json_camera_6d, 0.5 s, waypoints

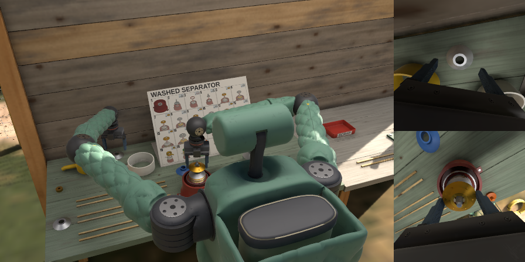R 1 157 1677, 1 84 54, 100 -2 1, 75. L -443 89 1993, 2 84 54, 100 2 -7, 97. Base. Camera 1199, -2 -84 -54
{"right": {"position": [0.001, 0.157, 1.677], "rotation": [-0.022, -0.541, 0.841, 1.000, -0.023, 0.011], "gripper": 0.075}, "left": {"position": [-0.443, 0.089, 1.993], "rotation": [0.070, -0.541, 0.838, 0.997, 0.022, -0.069], "gripper": 0.097}, "base": [0.000, 0.000, 0.000]}

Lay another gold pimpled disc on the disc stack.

{"right": {"position": [0.001, 0.187, 1.695], "rotation": [-0.022, -0.541, 0.841, 1.000, -0.023, 0.011], "gripper": 0.066}, "left": {"position": [-0.443, 0.089, 1.993], "rotation": [0.070, -0.540, 0.839, 0.997, 0.024, -0.069], "gripper": 0.097}, "base": [0.000, 0.000, 0.000]}
